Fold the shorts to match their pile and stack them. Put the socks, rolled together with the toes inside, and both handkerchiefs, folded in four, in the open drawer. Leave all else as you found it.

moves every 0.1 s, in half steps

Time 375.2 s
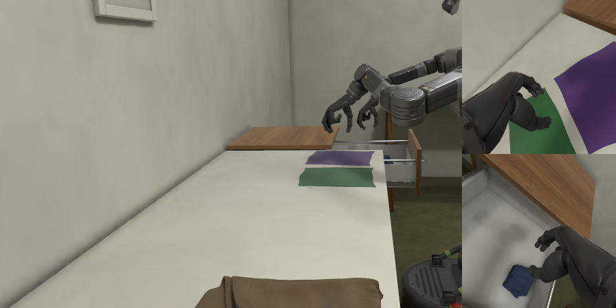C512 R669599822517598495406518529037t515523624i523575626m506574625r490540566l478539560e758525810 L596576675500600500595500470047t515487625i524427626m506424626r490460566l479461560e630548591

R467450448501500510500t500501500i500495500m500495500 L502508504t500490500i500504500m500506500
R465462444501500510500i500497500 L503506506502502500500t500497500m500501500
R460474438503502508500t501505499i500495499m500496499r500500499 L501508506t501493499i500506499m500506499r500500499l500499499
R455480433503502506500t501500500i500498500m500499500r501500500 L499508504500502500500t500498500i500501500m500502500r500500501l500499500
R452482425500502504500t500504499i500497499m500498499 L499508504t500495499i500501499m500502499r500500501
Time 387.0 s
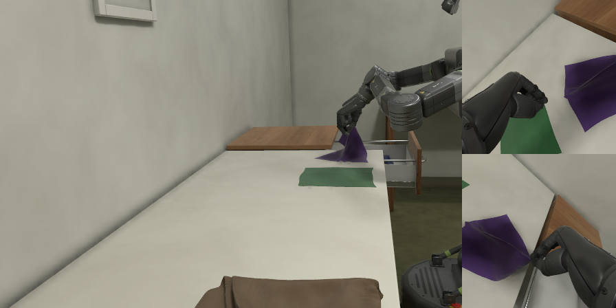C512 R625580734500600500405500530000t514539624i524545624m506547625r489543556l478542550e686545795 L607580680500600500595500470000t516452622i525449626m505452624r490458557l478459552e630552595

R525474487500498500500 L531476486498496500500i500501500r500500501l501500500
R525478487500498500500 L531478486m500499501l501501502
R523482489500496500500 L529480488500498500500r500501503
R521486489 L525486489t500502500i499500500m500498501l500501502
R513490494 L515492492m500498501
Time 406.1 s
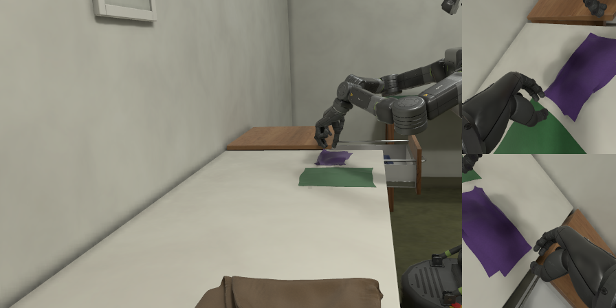C512 R608591740505600500400505502018t516531623i523565624m506564624r490540565l479539559e686548795 L589591679504600497579495439023t515472624i523434626m506434625r490460566l479461559e632554592

R529528472501516506500t500503500i500499500m500498499r501500500 L543528507505470505500
R523532477501516506500t501509498i499496499m500495499r500501498l500500498 L537530507505470505500
R518534480501514506500t500497501i500501501m500502501r500500501l500500501 L531532508505470505500
R514536484500512504500i500502501l500500501 L521534509502478504500
R510538487500508502500r500500502e501518492 L517536508500486502500
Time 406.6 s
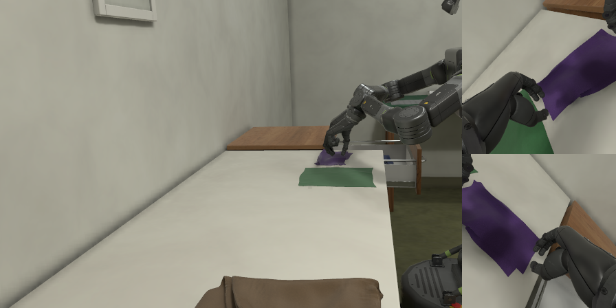C512 R612600735500600500401500515021t515529624i523566625m506566625r490540566l478539560e687555793 L597600681500600501592500460024t515473625i523434626m506434625r490460566l479461560e635562593

R507538491500504500500 L511534507500492500500
R503534496500504500500 L509530505500494500500
R504522498 L504520501
hold
L502498500
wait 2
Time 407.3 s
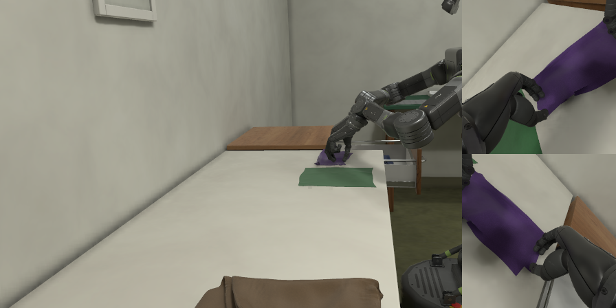C512 R613606734500600500402500517024t515527625i523566625m506567625r490541566l478539560e688558791 L598606682500600501593500463024t515473625i523434626m506434625r490460566l479461560e636565595

R500500500 L502500500
R500502500
R502504498 L500502500
L500504500
R502502500 L502504500
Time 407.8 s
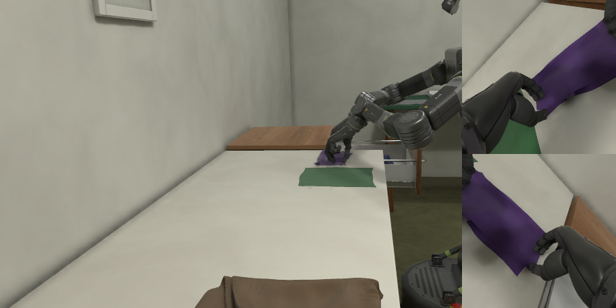C512 R613607734500600500402500517024t515527625i523566625m506567625r490541566l478539560e688559791 L598607682500600501593500463024t515473625i523434626m506434625r490460566l479461560e636566595

R502502500 L502502500
R502504500 L502502500
R500504500 L502504500
L502504500
R502504500 L502502500
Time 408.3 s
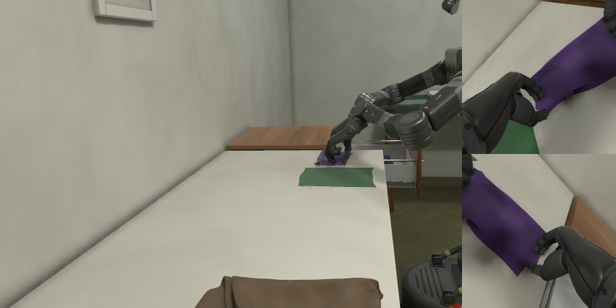C512 R612608734500600500402500517023t515527625i523566625m506566625r490541566l478539560e688559791 L598608682500600501593500463024t515473625i523434626m506434625r490460566l479461560e637566595

L502502500
Ri501501500 L502502500
L502502500
hold
Ri500502501
hold
Rt500503500i500499501m500497500 Lt500497500i500503500m500502500
Rt500506500i500496500m500495500 Lt500494500i500506500m500505500
R502502500i500495500
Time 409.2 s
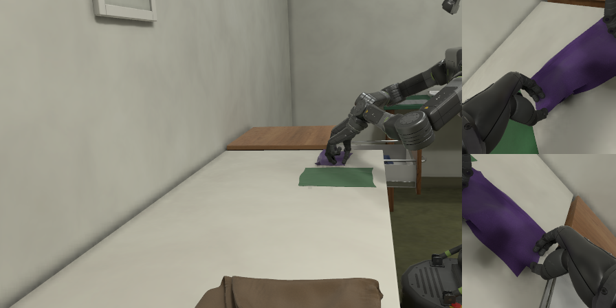C512 R612608734500600500402500517017t515531625i524563625m506563625r490541566l478539560e688559791 L598608682500600501593501463017t515469625i524438626m506437625r490460566l479461560e637567595

R504502500t500505500i500494500m500495500 Lt500495500i500506500m500505500
Rt500505500i500495500m500495500 Lt500495500i500506500m500505500
Rt500505500i500495500m500495500 Lt500495500i500506500m500505500
Rt500505500i500495500m500495500 L502504498t500495500i500507500m500505500
R504504500t500505500i500495500m500495500 Lt500494499i500507499m500505500
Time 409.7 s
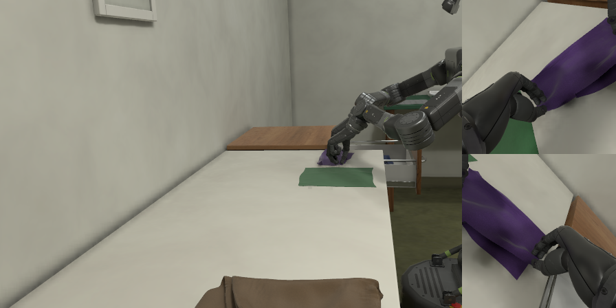C512 R612608734500600500402500517003t515538625i524555626m506556625r490541566l478539560e688559791 L598608682499600501593501463004t515464625i524446626m506444625r490460566l479461560e637567595

Rt500505500i500495500m500495500 Lt500494499i500507499m500505500
Rt499505500i500495500m500495500 L504502500t500494499i500507498m500505500
Rt500507499i500494499m500494499 Lt500494500m500505500
R502504500m500494499 L502504500t500499500m500506500
Rt500506498i499496499m499497499 Lt500495498i499502499m500502499
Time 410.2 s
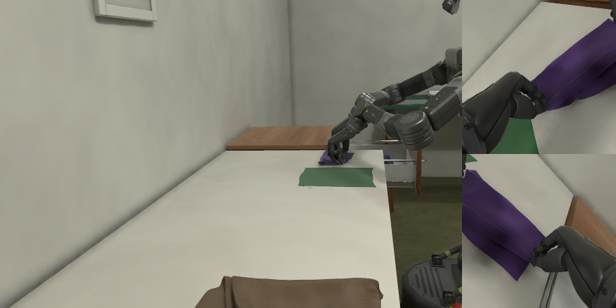C512 R612608734500600500402500517000t515539626i525551626m507552626r490541566l478539560e688559791 L598608682499600501593501463000t515462626i525451625m507450626r490460566l479461560e637567595

R502502500t500511496i498494498m499495497r500500498l501500498 L502504498t501490497i498504499m499504498r500500499l500500499
Rt501516494i497492497m499493496r500500497 Lt501485495i497506498m499505497r500500497l500500497
Rl501500497 L502502498t501484495m499506497l501500497
R502502500r500500497 Lr500500497
Rr500500497l500500497 Lr500500497l501499498
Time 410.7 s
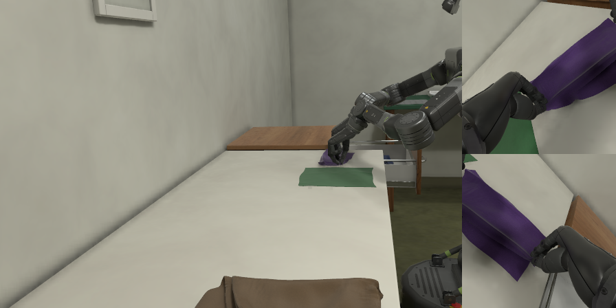C512 R612608734500600500402500517000t515540625i524551626m507551626r490541563l479539557e688559791 L598608682500600501593501463000t515461625i524451625m506451625r490460563l479461557e637567595

R502504500 Ll500500498
Rr500500497l500500498 Lr500500497l500500498
Rr500500497l500501498 Lr500500497l500500498
R504502500500500500500l500501498 L502504498l500499498
Rr500501497l500501498 Lr500499497l500499498
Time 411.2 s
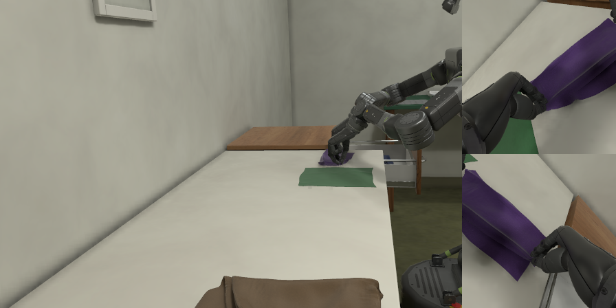C512 R613608734500600500402500517000t515540625i524551626m507551626r490540559l479540553e688560791 L598608682500600501593501463000t515461625i524451625m506451625r490460559l479460553e637567595

R502504500l500501498 Ll500499498
Ll500499498
Rr499501499 Lr499499499
Rl500501499
Rr499501499 Lr500499499
Rr500501499 Lr500498499
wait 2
R502488500r500501500 L498488500
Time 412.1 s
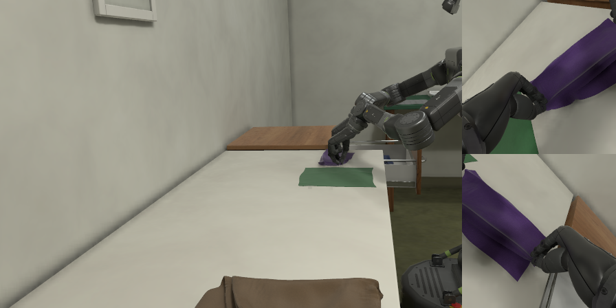C512 R613608734500600500402500517000t515540625i524551626m507551626r490543556l478542551e688560791 L598608682500600501593500463000t515461625i524451625m506451625r490457556l478458551e637567595

R500474500500502500500 L494474501498500498500
R498464500 L492466501
R498464500 L494464501
R496464500 L494462501
R494464501 L494464503
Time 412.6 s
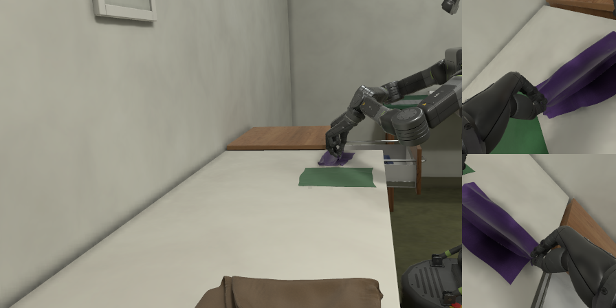C512 R611600734500600500402500518000t515540625i524551626m507551626r490543556l478542551e686557791 L596600683500600500593500463000t515461625i524451625m506451625r490457556l478458551e635564596

R490464503 L490464503
R490468503 L490468501
R492478503 L494478501
hold
hold
R502498500
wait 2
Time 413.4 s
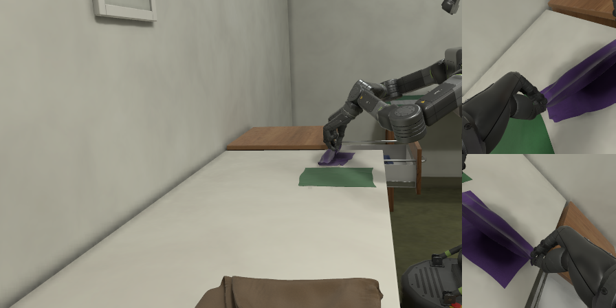C512 R609595735500600500402500518000t515540625i524551626m507551626r490543556l478542551e685554791 L594595683500600500593499463000t515461625i524451625m506451625r490457556l478458551e633561598

R498482500 L498482500
R492464501 L492464503
R490450501 L490450503
R492448503e486470502 L494446503500502502500
R496442502 L496442500e485470508
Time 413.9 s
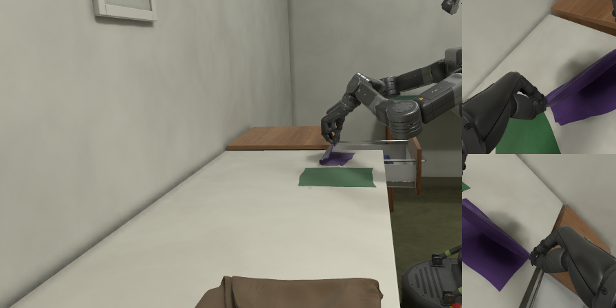C512 R607586735500600500402500518000t515540625i524551626m507551626r490543556l478542551e682550791 L592586684500600500593500463000t515461625i524451625m506451625r490457556l478458551e631557599

R500438500 L500438500e485466508
R506432497 L506432497
R511432495 L512432497
R517428492 L517430494
R521432491 L521432491
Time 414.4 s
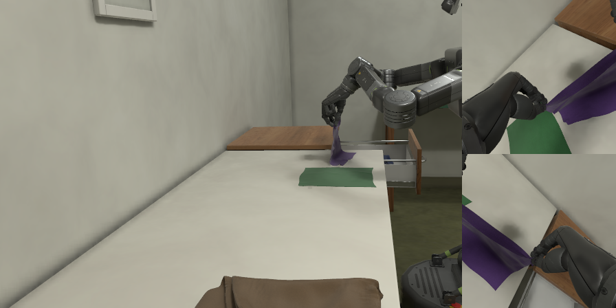C512 R609569735500600500402500518000t515540625i524551626m507551626r490543556l478542551e680541791 L594569683499600500593501462000t515461625i524451625m506451625r490457556l478458551e627549600

R527440491500500498500 L525438491
R529444488 L529444490
R533452488 L535454488
R537460487 L536460485e497474492
R539466487 L536466485e498466486
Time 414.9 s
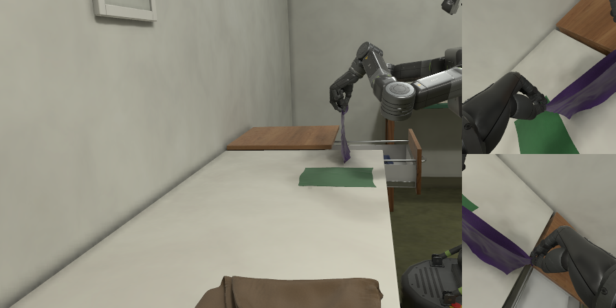C512 R616557732500600500402500518000t515540625i524551626m507551626r490543556l478542551e678535791 L601557681499600500593501462000t515461625i524451625m506451625r490457556l478458551e626543600

R535472488 L535470488e498462486
R521484493 L523484493e499476492
R508494497
hold
L500498500
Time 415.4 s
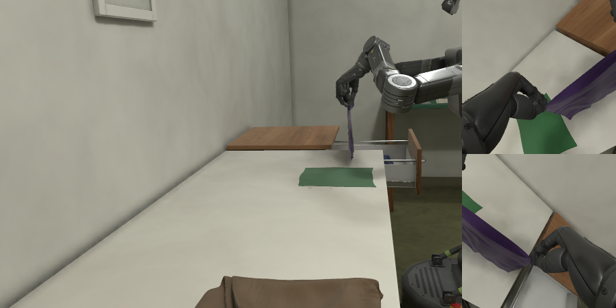C512 R621552730500600500402500518000t515540625i524551626m507551626r490543556l478542551e678533791 L606552679499600500593500462000t515461625i524451625m506451625r490457556l478458551e626538598

hold
hold
hold
hold
hold
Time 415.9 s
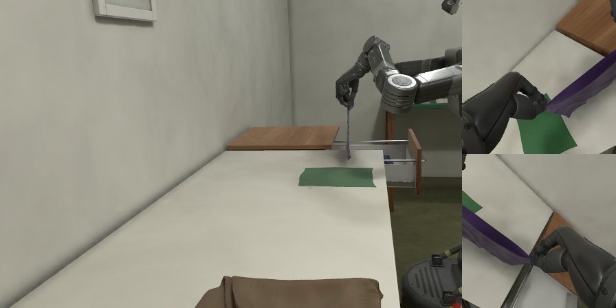C512 R621552730501600500402501518000t515540625i524551626m507551626r490543556l478542551e678533791 L606552679500600500593500462000t515461625i524451625m506451625r490457556l478458551e626538598

hold
hold
hold
hold
hold
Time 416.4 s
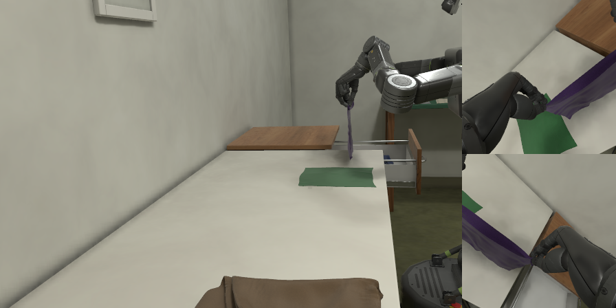C512 R621552730501600500402501518000t515540625i524551626m507551626r490543556l478542551e678533791 L606552679500600500593500462000t515461625i524451625m506451625r490457556l478458551e626538598

hold
hold
hold
hold
hold
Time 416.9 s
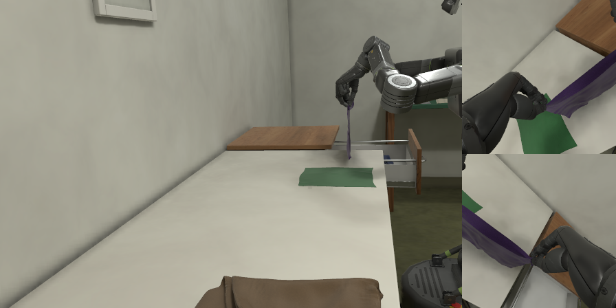C512 R621552730501600500402501518000t515540625i524551626m507551626r490543556l478542551e678533791 L606552679500600500593500462000t515461625i524451625m506451625r490457556l478458551e626538598

hold
hold
hold
hold
hold
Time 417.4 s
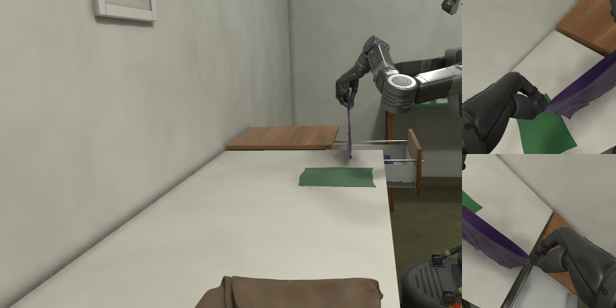C512 R621552730501600500402501518000t515540625i524551626m507551626r490543556l478542551e678533791 L606552679500600500593500462000t515461625i524451625m506451625r490457556l478458551e626538598

hold
hold
R494504503 L494504503
R487512506 L485510506
R479518507498500502500 L479516507500500498500
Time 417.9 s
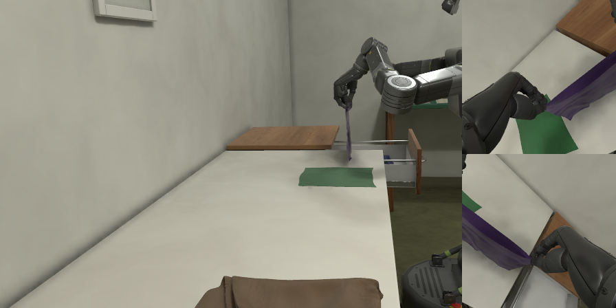C512 R619554731501600500402501518000t515540625i524551626m507551626r490543556l478542551e678534791 L604554679500600500593500462000t515461625i524451625m506451625r490457556l478458551e626538598

R477518507 L479518507
R477520507e502506500 L477522507
R477522507 L475522507
R473524507 L473524507
R473528507 L473528507
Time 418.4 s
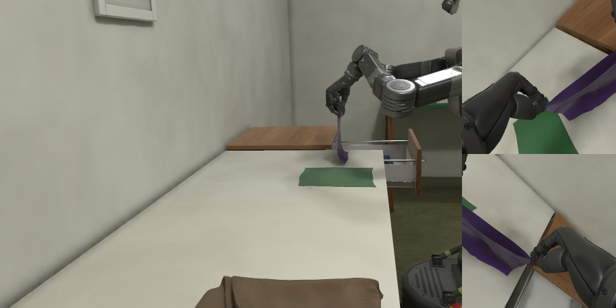C512 R612560733500600499402500518000t515540625i524551626m507551626r490543556l478542551e679537791 L597560681501600500593499462000t515461625i524451625m506451625r490457556l478458551e626541599

R471528510 L471528510
R471528510 L469528510
R469528510 L471530510
R469530510 L471530510
R469530510 L469528510
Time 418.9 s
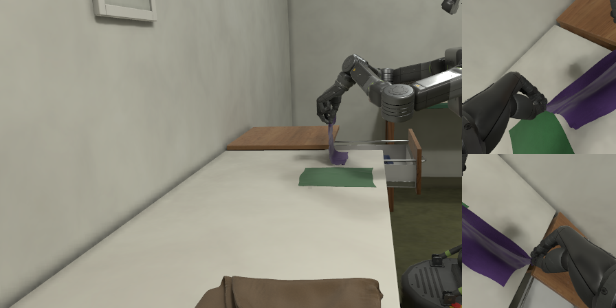C512 R603569736500600499402500518000t515540625i524551626m507551626r490543556l478542551e678541790 L588569684501600500593499462000t515461625i524451625m506451625r490457556l478458551e626545601

R469528510 L467528508
R469526510 L469526508
R471526510 L471526510
R473524509 L473524509
R475522507 L473524507
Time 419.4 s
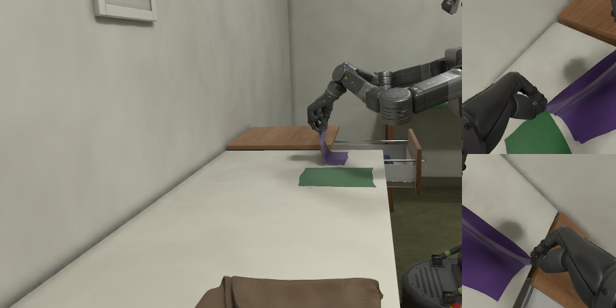C512 R595576738500600499402500518000t515540625i524551626m507551626r490543556l478542551e676544787 L580576686501600500593499462000t515461625i524451625m506451625r490457556l478458551e626548604

R475520507 L475522507
R477520507 L479518507
R479518507e493500493 L481516506
R484514504 L482514504
R490506503 L490508503
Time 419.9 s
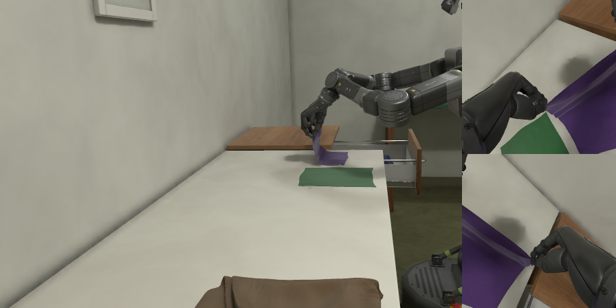C512 R589581740500600499402500518000t515540625i524551626m507551626r490543556l478542551e675545785 L573581688501600500593499462000t515461625i524451625m506451625r490457556l478458551e626550607

hold
hold
hold
hold
R508504499500500498500 L506504499
R514512496 L512512497500500498500
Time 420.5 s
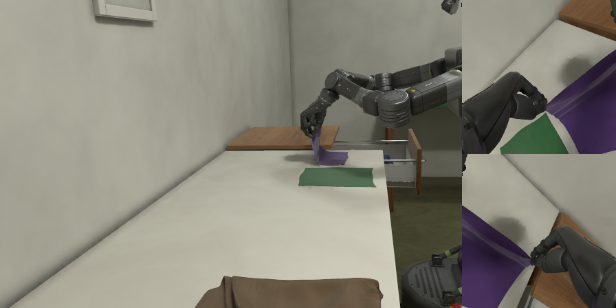C512 R589582740500600499402500518000t515540625i524551626m507551626r490543556l478542551e675546785 L574582688500600500593500462000t515461625i524451625m506451625r490457556l478458551e626551607

R518516496500500496500 L516516496498500496500
R518518496500502496500 L518518496498500496500e501502494
R520518496499502494500 L520520496498500496500
R522522495501500494500 L520522496498500496500
R523522493501500494500 L522522495499502494500
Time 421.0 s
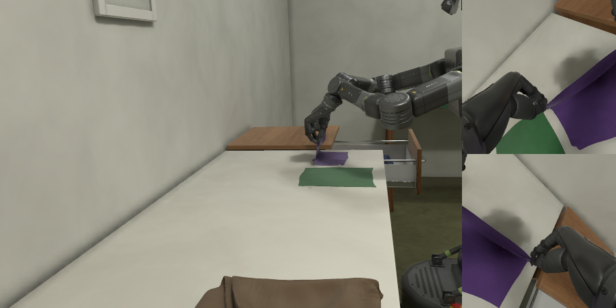C512 R593587739504600499402504519000t515540625i524551626m507551626r490543556l478542551e676548786 L578587687504600498593496462000t515461625i524451625m506451625r490457556l478458551e627552606

R525524493499500494500 L523522493499502494500
R525524493499500494500 L525524493497500494500
R526526495499500494500 L524524495497500494500
R526526495499502494500 L524526495497500494500
R526524495497502494500 L525526493497502494500
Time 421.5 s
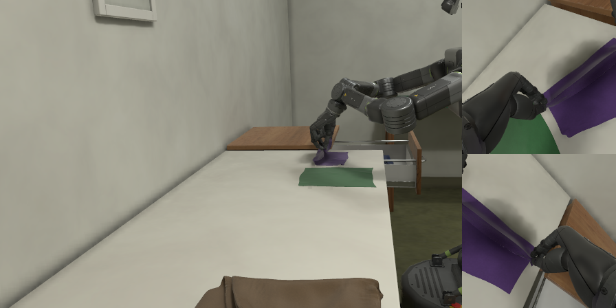C512 R600595737510599499402510520000t515540625i524551626m507551626r490543556l478542551e678552786 L584594686509599496592490462000t515461625i524451625m506451625r490457556l478458551e628556604

R525522493497500494500 L525524493497502494500
R527524493499500492500 L525522493497500494500
R527522493499500492500 L525522493497500492500
R525520491499500492500 L525520493497500492500
R521518493499500492500 L521518493497500492500
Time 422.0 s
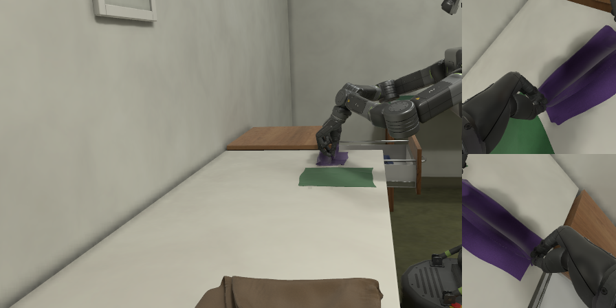C512 R607601735516599497403517520000t515540625i524551626m507551626r490543556l478542551e680555787 L591601684515599494591483461000t515461625i524451625m506451625r490457556l478458551e630558602

R515518494499500492500 L515518494497500494500
R508518497 L506518497498500496500
R500518500e500502498 L500518500
R498512502 L500510502
hold
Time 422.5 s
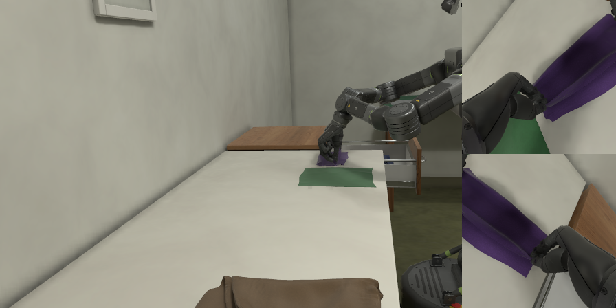C512 R608606735520598497404520520000t515540625i524551626m507551626r490543556l478542551e680556786 L592606683518598492590480462000t515461625i524451625m506451625r490457556l478458551e631560603

R502498500 L502498500
hold
L502498500500500502500
R502500500501500506500 L502500500503500506500
R504500500501500512500 L502502498505500509500
R506502499502500514500 L504502498505500511500
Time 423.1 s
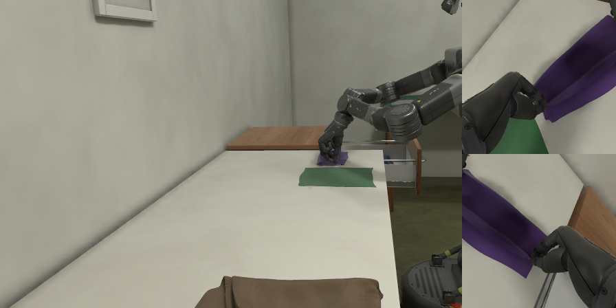C512 R608606735516599497403516520000t515540625i524551626m507551626r490543556l478542551e681557787 L592606683515599494591484461000t515461625i524451625m506451625r490457556l478458551e631561601

R504502500502502514500 L504502500506500513500
R504502500502500514500 L504502500506500513500
R504504498502500514500 L504502498506500513500
R504502500504500514500 L504502498506500513500
R504502500501500512500 L504502500505500511500
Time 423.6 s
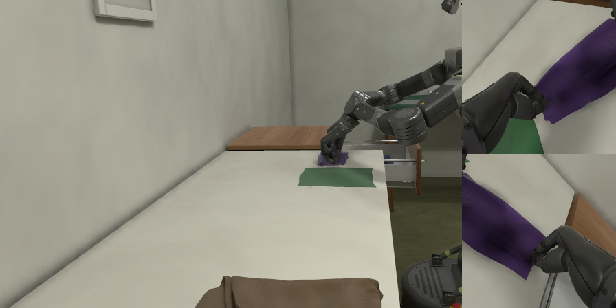C512 R608607734505600499402505520000t515540625i524551626m507551626r490543556l478542551e685559789 L592607683504600498592496461000t515461625i524451625m506451625r490457556l478458551e634563597

R502500500501500508500
L502498500500500502500
hold
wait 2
L502498500
R502498500 L502500500
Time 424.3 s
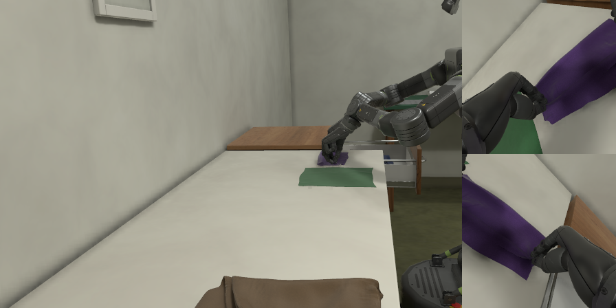C512 R608607734500600500402500520000t515540625i524551626m507551626r490543556l478542551e686560789 L592608683500600500592500461000t515461625i524451625m506451625r490457556l478458551e635564597

R502500500
L502500500
R502502500 L502500500
L502502500
hold
R502500500
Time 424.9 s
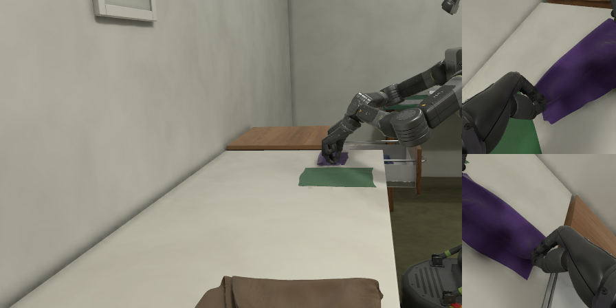C512 R608608734500600500402500520000t515540625i524551626m507551626r490543556l478542551e686560789 L592608683500600500592500461000t515461625i524451625m506451625r490457556l478458551e635564597

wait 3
Rt501512496i498494498m499495497r500500501l500499501 Lt502488496i499504498m500503498r500500501
R506500497t501502498i499503500m500504499r500499502l501498502 L506500497t501498498i501493501m501495499r500501502l500500502
R508500497t500490500i500512501m500513500r500499505l501499505 L508500497t501509499i501486501m501485500r500501505l501503505
R510500497t500486500i500515500m500516500r500498505l501498505 L510500497t500513500i502482501m500483501r500502505l501502505
R510498499t500485500i500517498 L510498497t500514500i500484499m500486501r500501504l500501503
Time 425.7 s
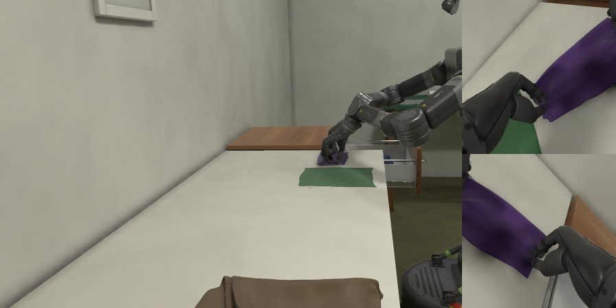C512 R609608734500600499402500520011t515534625i523557626m507562625r490542560l479540555e686560789 L593608683500600500592500461011t515467624i524442626m507439625r490458560l479461555e635564596

R510500499t500492500i500515498r500500502l500500502 L510498497t500508500i499487498m500494500l500500502
R508498499i500511498r500500502l500500502 L508498499t500502500i499494499r500500502l500500502
R508498497i500502500r500500502 L508498499i499499500r500500502
R510498497i500497501r500500502l500500502 L510498497i500502501r500500502l500500502
R510498497t500504499i500503501r500499503l500500502 L510498497r500500502
